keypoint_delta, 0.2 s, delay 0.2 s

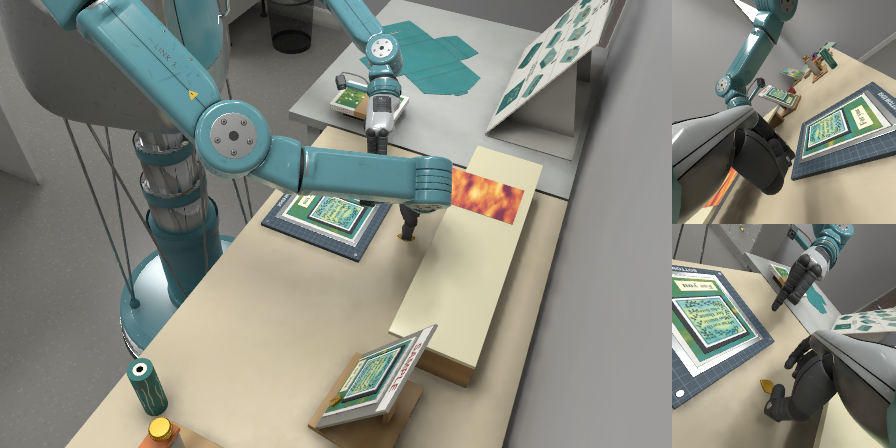R 153 728 687, 0 100 0, 19 0 98, 17, tips 17 24 106, 17 69 108, 6 44 74. L 94 700 803, -1 91 -41, 2 41 91, 0, tips 21 -44 80, 17 -48 125, 6 -43 74. Base. Camera 764, 2 73 68, 100 -3 0

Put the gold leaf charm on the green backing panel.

R505530498499500496501500505t500500500i500500499m500500500 L500500500t500500500i500500500m500500500 B500500500
